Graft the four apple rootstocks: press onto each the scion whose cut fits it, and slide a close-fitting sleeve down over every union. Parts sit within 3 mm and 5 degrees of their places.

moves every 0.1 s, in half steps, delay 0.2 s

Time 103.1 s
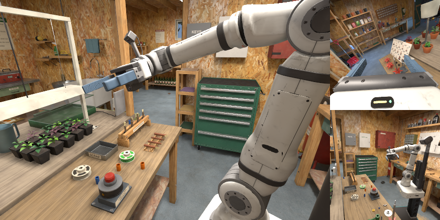C521 R460521346434519427431521569110e566492329

hold
B500500498
B500500494
B501500487
B501500477
B501500467
B502500459
R501500503 B502500451
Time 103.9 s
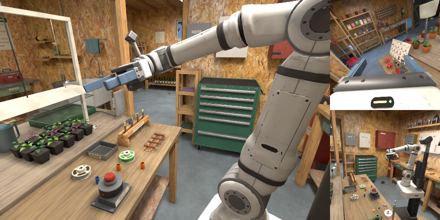C521 R460521349432519429432521570110e566492329

B502500442
B502500434
B503500426
B504500419
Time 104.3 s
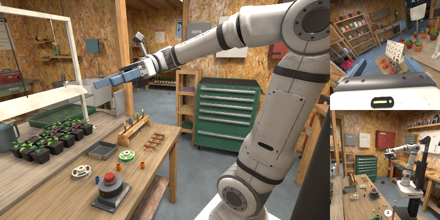C521 R462521361425519436440521577110e565492330

B504500413
R500500500 B504500404
B505500397
R501500503 B505500392
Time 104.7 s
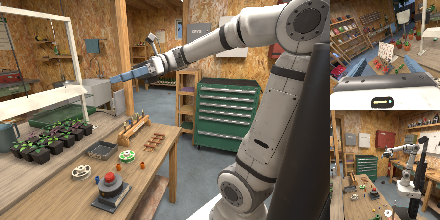C521 R467521378416519449453521586110e563492331

R500500500500502500500 B505501386
B504501381
B504500378
R501500503 B505499376
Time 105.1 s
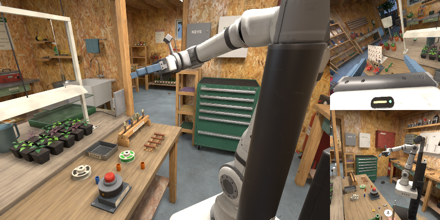C521 R478521399407519469473521594110e562492332

B504501376
B505500374
B507498374
B505501378
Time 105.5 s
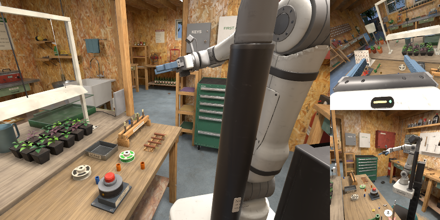C521 R496521419402519493497521598110e562492335

B503502380
B507496389
B506499391
B504502394
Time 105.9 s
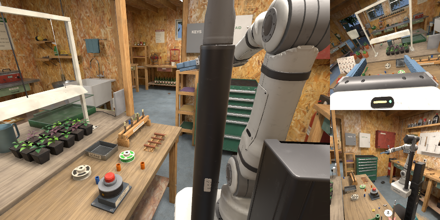C521 R522521437404520521525521595110e561492337

B506497401
B505497403
B502501405
B505496412
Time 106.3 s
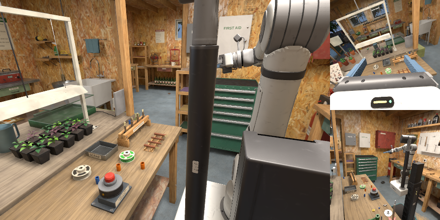C521 R550521447412519543546522586110e560492340

B505495418
B502499423
R480498497 B503497426
B504495433
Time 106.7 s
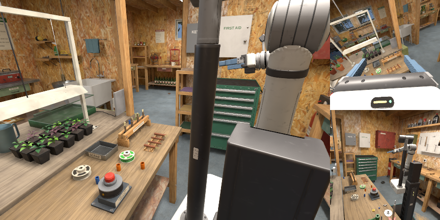C521 R571521449422519560563522574110e560492342

B502498440
B502497445
B503495453
B501497461
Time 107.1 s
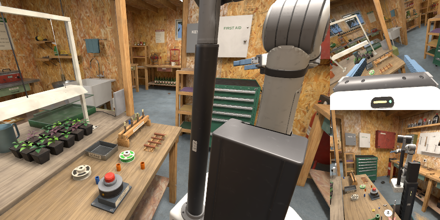C521 R585521447432519571573521565110e561492342

R493500502500498500500 B501497467
B501496475
B500497483
R494500500 B502497490
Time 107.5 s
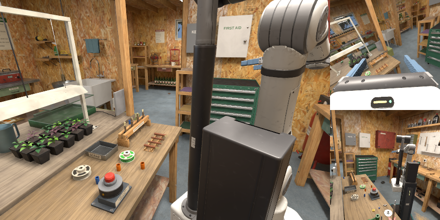C521 R594521446437519576578521559110e562492343

R492498499 B506496497
B510497507
B515497517
B520498528
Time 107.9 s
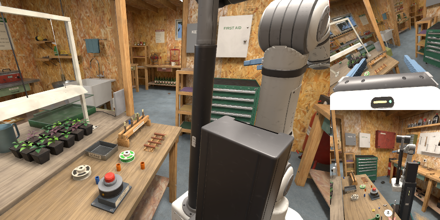C521 R597521446439519577579521558110e563492344

B525498540
R499502502 B529499552
B533500563
B537501573
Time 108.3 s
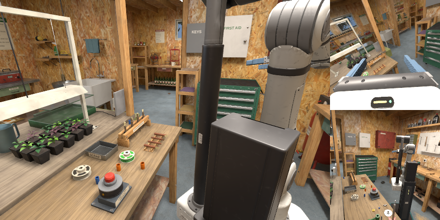C521 R601521452437519575578521559110e570492351

R499500502 B542502579
B546503584
B548504588
B550505591
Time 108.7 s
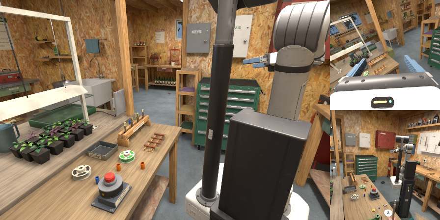C521 R600521467429519568570521568110e582492363

B553507595
B555508595
R499500502 B557508596
B558510595
